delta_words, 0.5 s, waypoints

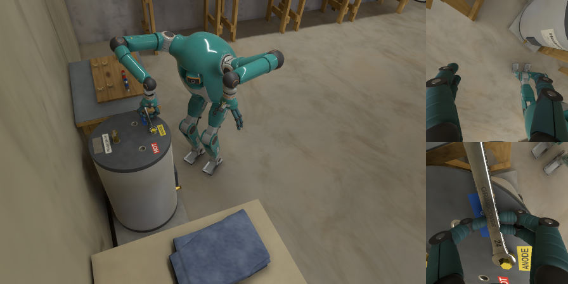R -347 1188 1319, -14 99 -2, 96 15 24, 19, tips 0 -25 133, 12 11 128, -12 11 128. L 101 972 1070, 0 100 0, -83 0 56, 126, tips 0 75 145, 12 -74 147, -12 -74 147. Base. Camera 2001, 2 73 69, 100 -3 0

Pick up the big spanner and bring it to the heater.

R right 2 away 4 ccw 2 close 19t500520488i500495497m500497498 L right 1 up 1 away 1 tipaway 0 B500500500
